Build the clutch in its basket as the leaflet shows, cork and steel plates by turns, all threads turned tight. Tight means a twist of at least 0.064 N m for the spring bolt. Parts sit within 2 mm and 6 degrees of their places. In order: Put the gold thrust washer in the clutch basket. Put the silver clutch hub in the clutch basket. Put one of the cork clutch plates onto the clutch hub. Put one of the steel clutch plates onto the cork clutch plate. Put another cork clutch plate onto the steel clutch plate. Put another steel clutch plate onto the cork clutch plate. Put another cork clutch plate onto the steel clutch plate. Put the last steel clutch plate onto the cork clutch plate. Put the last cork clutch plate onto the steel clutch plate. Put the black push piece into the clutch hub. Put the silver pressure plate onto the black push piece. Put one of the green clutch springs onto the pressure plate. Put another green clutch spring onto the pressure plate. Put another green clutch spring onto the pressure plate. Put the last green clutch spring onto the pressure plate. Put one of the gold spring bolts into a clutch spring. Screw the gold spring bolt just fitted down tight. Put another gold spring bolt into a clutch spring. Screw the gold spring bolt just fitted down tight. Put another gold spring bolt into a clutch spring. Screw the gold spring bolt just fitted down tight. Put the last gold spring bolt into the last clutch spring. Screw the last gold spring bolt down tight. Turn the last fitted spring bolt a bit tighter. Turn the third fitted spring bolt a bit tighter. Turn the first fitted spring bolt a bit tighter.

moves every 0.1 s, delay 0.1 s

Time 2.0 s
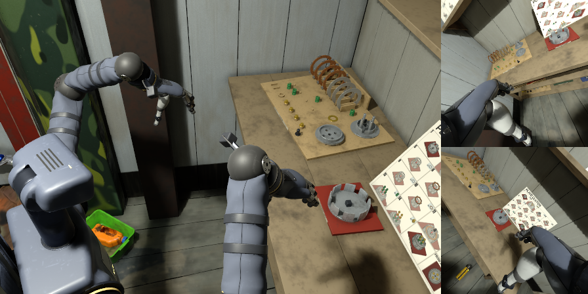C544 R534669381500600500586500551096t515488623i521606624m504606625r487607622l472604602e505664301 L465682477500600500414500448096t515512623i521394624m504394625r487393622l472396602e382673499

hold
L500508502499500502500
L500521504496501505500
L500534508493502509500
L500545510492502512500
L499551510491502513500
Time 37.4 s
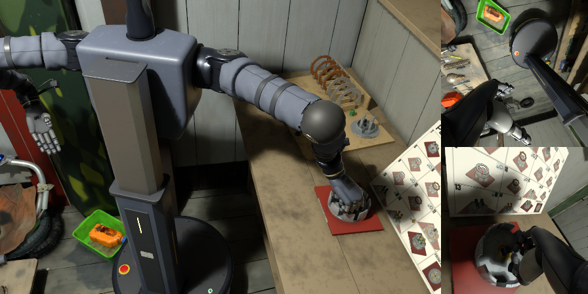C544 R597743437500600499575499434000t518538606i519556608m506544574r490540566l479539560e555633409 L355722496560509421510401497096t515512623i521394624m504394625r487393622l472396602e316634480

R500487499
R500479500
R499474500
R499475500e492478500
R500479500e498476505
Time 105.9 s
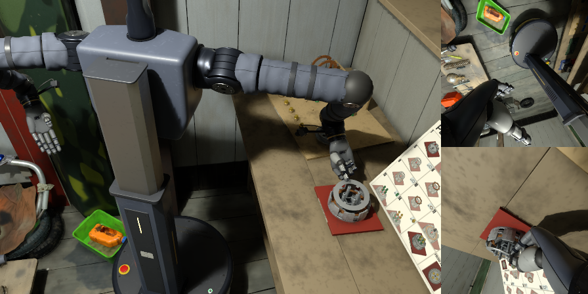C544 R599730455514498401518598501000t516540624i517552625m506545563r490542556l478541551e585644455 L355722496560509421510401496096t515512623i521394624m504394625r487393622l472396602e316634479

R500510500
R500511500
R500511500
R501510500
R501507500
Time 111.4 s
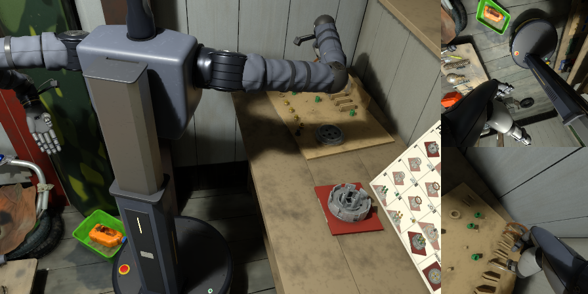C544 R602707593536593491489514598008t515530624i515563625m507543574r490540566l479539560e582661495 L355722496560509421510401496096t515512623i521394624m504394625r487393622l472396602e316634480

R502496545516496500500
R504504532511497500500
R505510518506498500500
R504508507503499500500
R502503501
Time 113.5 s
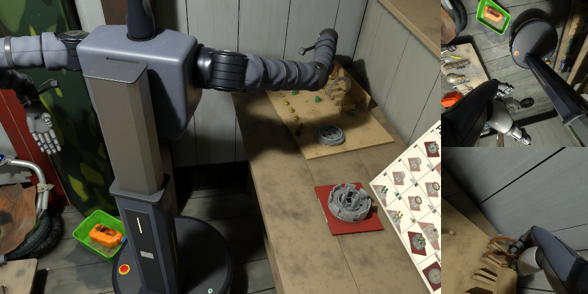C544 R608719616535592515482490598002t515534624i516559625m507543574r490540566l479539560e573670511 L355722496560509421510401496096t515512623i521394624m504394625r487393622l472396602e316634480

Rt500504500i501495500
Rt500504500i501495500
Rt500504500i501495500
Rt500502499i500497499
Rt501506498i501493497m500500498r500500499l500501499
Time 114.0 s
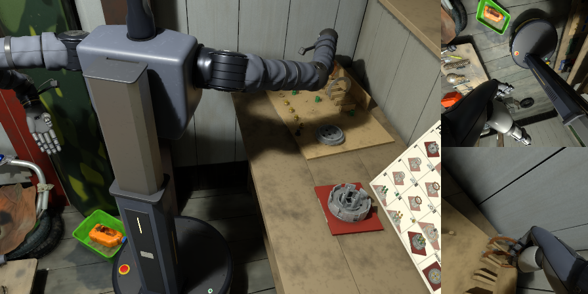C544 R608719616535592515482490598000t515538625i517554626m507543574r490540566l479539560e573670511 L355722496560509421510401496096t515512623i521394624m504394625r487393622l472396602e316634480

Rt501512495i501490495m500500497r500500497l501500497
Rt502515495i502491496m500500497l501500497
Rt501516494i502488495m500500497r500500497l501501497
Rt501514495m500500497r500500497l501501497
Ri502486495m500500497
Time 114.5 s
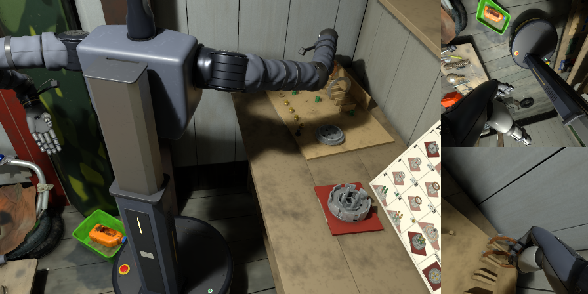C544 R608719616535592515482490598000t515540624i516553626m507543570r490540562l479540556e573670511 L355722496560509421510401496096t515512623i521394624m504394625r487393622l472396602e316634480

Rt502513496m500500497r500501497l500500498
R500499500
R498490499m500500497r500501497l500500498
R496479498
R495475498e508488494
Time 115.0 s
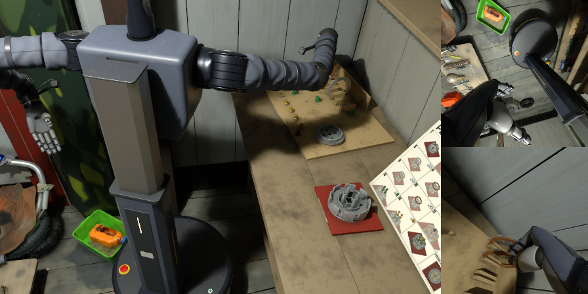C544 R608716616536592515482490598000t515539624i516552626m507543565r490541558l479540553e574668509 L355722496560509421510401497096t515512623i521394624m504394625r487393622l472396602e316634480

R495477498m500501498r500501499l500501499
R496486499
R499495500
Rm500501499r499501499l500501499
R500500500500500501500
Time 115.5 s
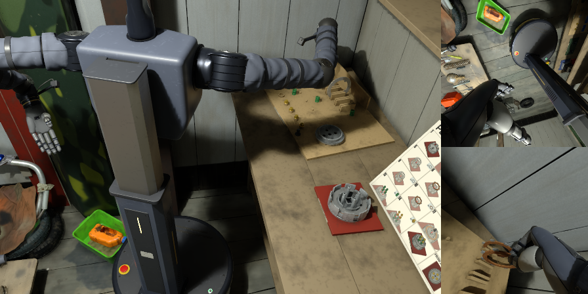C544 R606708615536592515482490598000t515539624i516552626m507544563r490542557l478541551e576665508 L355722496560509421510401496096t515512623i521394624m504394625r487393622l472396602e316634479

hold
hold
R500487500
R500473500
R500462500
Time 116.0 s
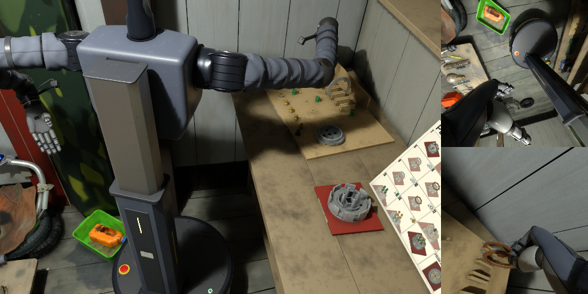C544 R606706615535593515483490598000t515539624i516552626m507545563r489543556l478542551e576664508 L355722496560509421510401496096t515512623i521394624m504394625r487393622l472396602e316634479

R500458496498500500500
R498464482494501500500
R496476467491502500500
R495490456488503500500
R495501451486503500500
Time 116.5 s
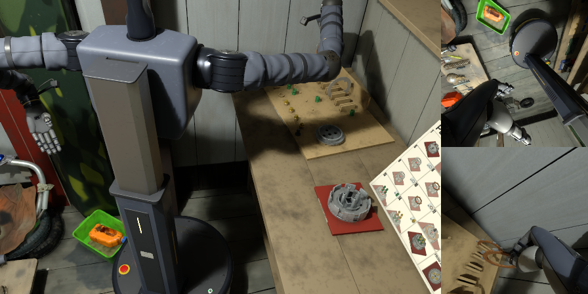C544 R605686605535593506485500599000t515539624i516552626m507545562r489543556l478542551e581656501 L355722496560509421510401497096t515512623i521394624m504394625r487393622l472396602e316634479

R494506449486503500500
R494507450486503500500e509491469
R495508450485503501500e507491471
R495509449485503501500e506491473
R495510449485503500500
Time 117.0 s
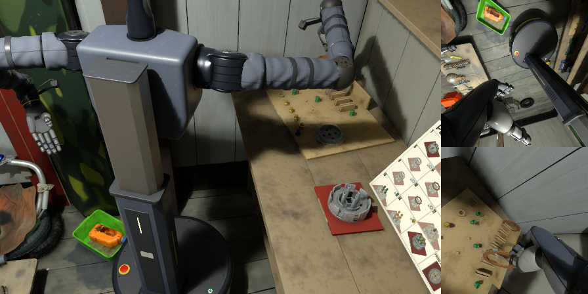C544 R602689576535591479490525596000t515539624i516552626m507545562r489543556l478542551e586652484 L355722496560509421510401496096t515512623i521394624m504394625r487393622l472396602e316634479

R496510450486503500500
R496511450486503501500
R496512449485504501500
R497512450485504500500
R498513450485503500500
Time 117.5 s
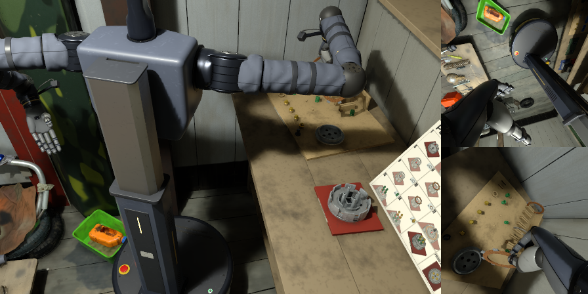C544 R600695547534582454496550587000t515539624i516552626m507545562r489543556l478542551e587647469 L355722496560509421510401496096t515512623i521394624m504394625r487393622l472396602e316634479

R498513450485504500500
R498513450486504500500
R499514451486504500500
R499514451485504500500
R499514451485504500500
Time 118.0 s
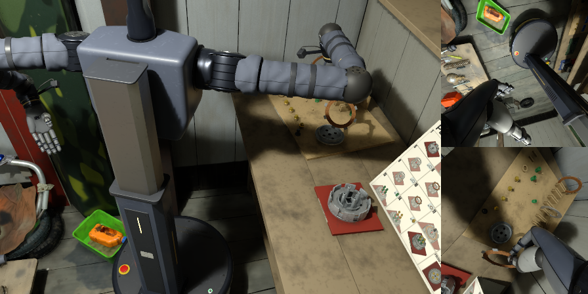C544 R599701521531568434502569572000t515539624i516552626m507545562r489543556l478542551e586642458 L355722496560509421510401496096t515512623i521394624m504394625r487393622l472396602e316634479

R500514451485505499500
R501514450485505499500
R501514450486505500500t503514495
R501514451486505500500
R501514451485505500500
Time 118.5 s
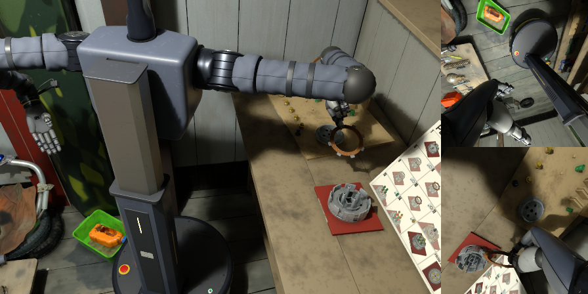C544 R599708493524547415508587550000t515539624i516552626m507545562r489543556l478542551e583636449 L355722496560509421510401496096t515512623i521394624m504394625r487393622l472396602e316634479

R501514450484505500500
R501513450485505500500
R501512452485505500500
R501513456486504500500
R501516470491503499500
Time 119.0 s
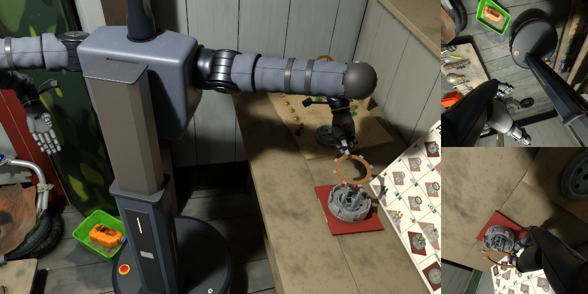C544 R599715462515517402511598518000t515539624i516552626m507545562r489543556l478542551e582631446 L355722496560509421510401496096t515512623i521394624m504394625r487393622l472396602e316634479

R501517484496502499500
R500511494498500500500
hold
hold
hold
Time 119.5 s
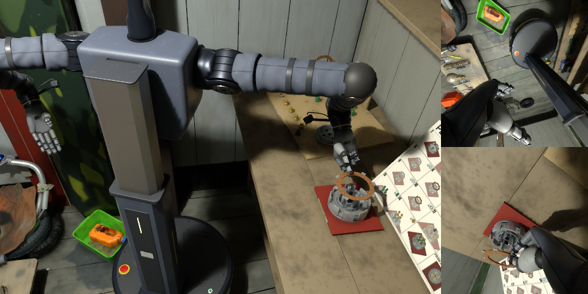C544 R599720455513510401512599511000t515539624i516552626m507545562r489543556l478542551e583633448 L355722496560509421510401496096t515512623i521394624m504394625r487393622l472396602e316634479

R499501501503500500500
R499503501506500500500
R499506500508500499500
R500510500508500499500
R500518500505499500500
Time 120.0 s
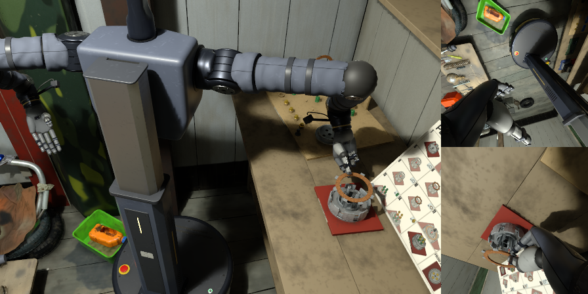C544 R599723455513519403513597521000t515539624i516552626m507545562r489543556l478542551e582630446 L355722496560509421510401496096t515512623i521394624m504394625r487393622l472396602e316634479

R500523500
R500521501
R500517500
R500513499
R499510500
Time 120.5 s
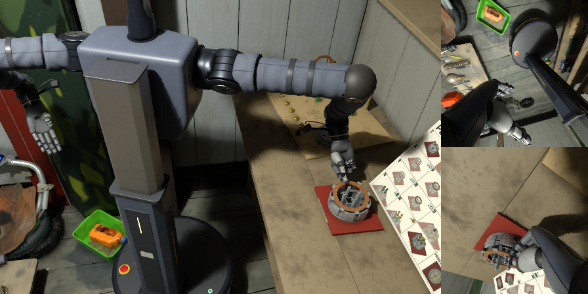C544 R599733455514521403513596523000t515539624i516552626m507545562r489543556l478542551e583635449 L355722496560509421510401496096t515512623i521394624m504394625r487393622l472396602e316634479

R500506500
R500502500
hold
hold
Rt502510496i502490496
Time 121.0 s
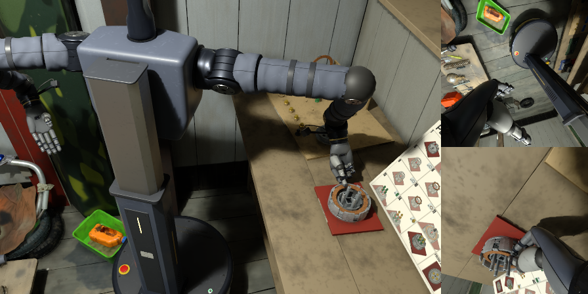C544 R599736455514521403513596523000t515539624i516552626m507545562r489543556l478542551e584637451 L355722496560509421510401496096t515512623i521394624m504394625r487393622l472396602e316634479

Rt501504499i501496499
Rt500499500i500501500
Rt500498500i500502500
Rt500497500i499504500
Rt500497500i498509501
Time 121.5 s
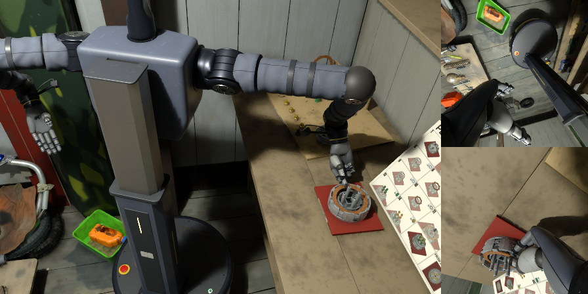C544 R599736455514522403513596523000t515536625i517553626m507545562r489543556l478542551e584637451 L355722496560509421510401496096t515512623i521394624m504394625r487393622l472396602e316634479

Rt500495500i498512500m500499505r500498504l501498504
Rt500497500i498513499m500498507r500499504l500499503
Rt500499500i499511497m500499508r500498507l501498506
Rt500501500i499509498m500501504l500500503
R500501501m500500502r500500503l500500503
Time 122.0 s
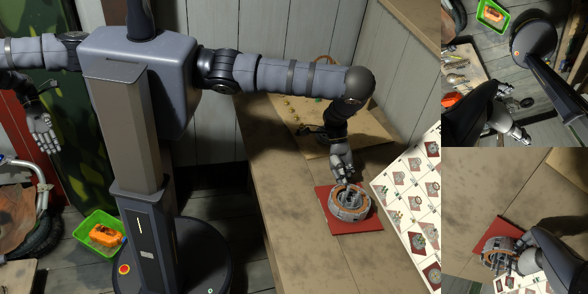C544 R598735455514521403513596523005t515533625i516561623m507544571r490540563l478539557e584637451 L355722496560509421510401496096t515512623i521394624m504394625r487393622l472396602e316634479

R500501507i499506502m499500502r500500502l500500502
R499500513r500500502l501499503
R499496516i499503502m500500502l501500501
R499491516i499502502r500500501l501500501
R498483512i500496501
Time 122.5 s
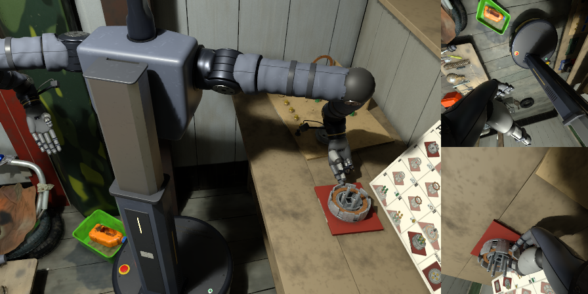C544 R598734461514522403513596523007t515533625i515567625m506544573r490540565l479539559e584639452 L355722496560509421510401496096t515512623i521394624m504394625r487393622l472396602e316634479

R498477508i501494500
R499477505i501494500
R500481504
R501489502
hold
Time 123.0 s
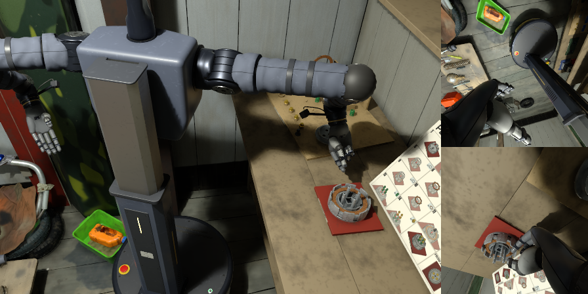C544 R597723465514522403513596524004t515533625i516561626m507544574r490540566l479539560e583635449 L355722496560509421510401496096t515512623i521394624m504394625r487393622l472396602e316634479

R500500500
hold
R500500502501500500500t500497500i499503500
R503498512505500500500
R507495524509499501500t500497500
R510492536512498502500
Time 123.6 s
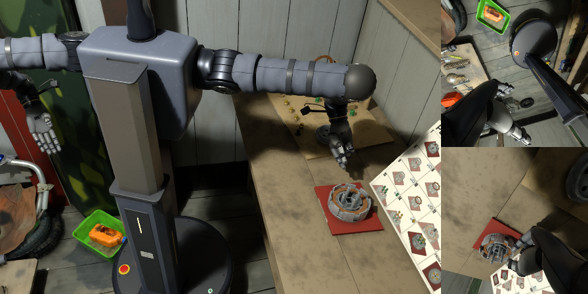C544 R599722470514529405512595530008t515530625i515563626m507544574r490540566l479539560e583635449 L355722496560509421510401496096t515512623i521394624m504394625r487393622l472396602e316634479

R511491543515497503500
R512491547517496503500
R512490548518497502500
R511490547518497503500
R511490547518497503500
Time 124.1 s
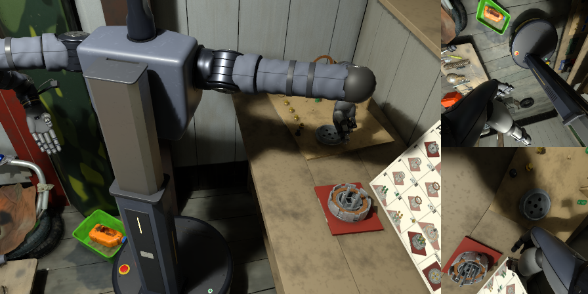C544 R605719494517555418506582556009t515530625i515563626m507544574r490540566l479539560e584636450 L355722496560509421510401496096t515512623i521394624m504394625r487393622l472396602e316634479

R510490548518497503500
R509489548518497503500
R508489548518497503500
R508489549518497503500
R507490549518497503500
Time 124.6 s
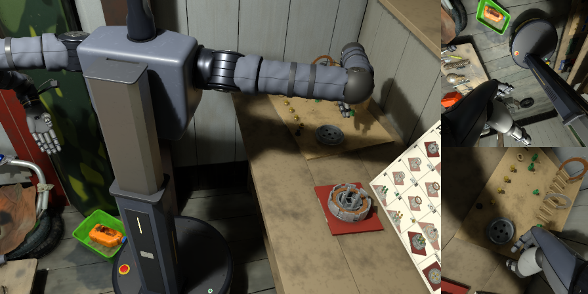C544 R610713525517582446496556583009t515530625i515563626m507544574r490540566l479539560e586642457 L355722496560509421510401496096t515512623i521394624m504394625r487393622l472396602e316634479

R507490550517498502500e504509518
R507490550517498502500e504509521
R507491550517497503500e503509523
R507492549516498503500
R508492549515498502500
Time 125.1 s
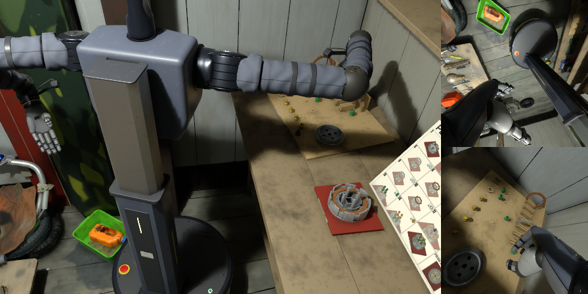C544 R614708554513596475490526596009t515530625i515563626m507544574r490540566l479539560e587648469 L355722496560509421510401496096t515512623i521394624m504394625r487393622l472396602e316634479

R508493550515498502500
R507492550515498503500
R507493548515498502500
R507495544514499502500
R506503532509499501500
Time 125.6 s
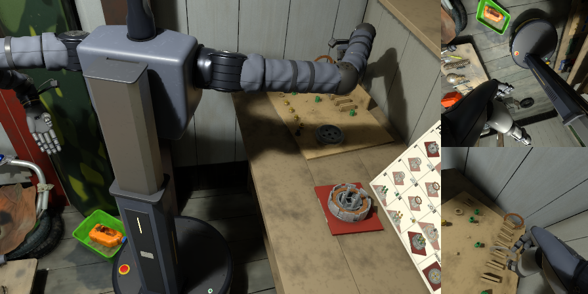C544 R618705582508600503486499599009t515530625i515563626m507544574r490540566l479539560e585655487 L355722496560509421510401496096t515512623i521394624m504394625r487393622l472396602e316634479

R504510518505499500500
R502509507503500500500
hold
hold
hold
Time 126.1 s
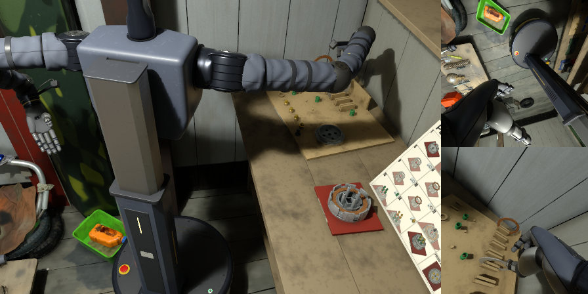C544 R619708587508599508485494599009t515530625i515563626m507544574r490540566l479539560e584658492 L355722496560509421510401496096t515512623i521394624m504394625r487393622l472396602e316634479

R502508500500500499500
R503518499
R503522499500500499500e498505501
R503521499e499504504
R501517500
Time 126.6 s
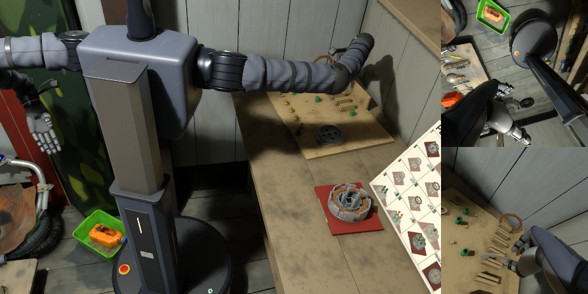C544 R621715587509599508485494599009t515530625i515563626m507544574r490540566l479539560e583660492 L355722496560509421510401496096t515512623i521394624m504394625r487393622l472396602e316634479

R501513500
R500507500
R500502500
hold
hold
Rt500506500i501493500
